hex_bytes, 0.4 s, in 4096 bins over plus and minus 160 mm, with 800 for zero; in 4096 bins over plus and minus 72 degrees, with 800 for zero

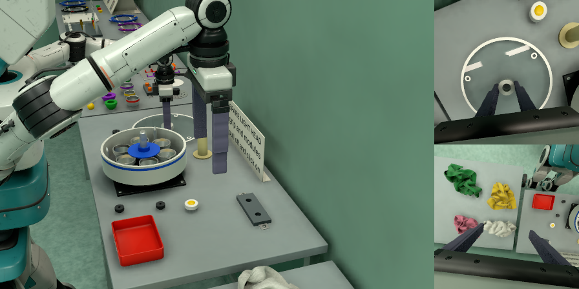R -14 463 855, 0 100 0, -27 0 96, 128. L -181 837 1727, 0 100 0, 13 0 -99, 43. Camera 866, 0 47 88, 100 0 0

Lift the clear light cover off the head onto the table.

8008008008008008000007FD80B878800800800844
